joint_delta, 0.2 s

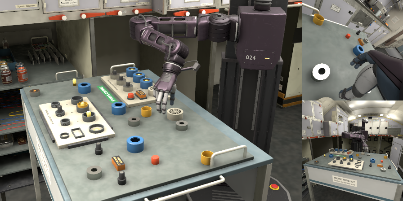R joints 74 89 -81 135 48 -72 74, 399 -327 887, 1 -1 -100, 94 -34 1, 62, tips 12 2 104, 20 77 106, 5 77 105, -8 34 55, -18 32 50. Torso joints 586. Base. Camera 1577 -205 1438, -90 -14 -41, -15 99 0

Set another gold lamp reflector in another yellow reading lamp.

R495489499502502507490501i500501499m500501500r500500500l499500499 B500500500
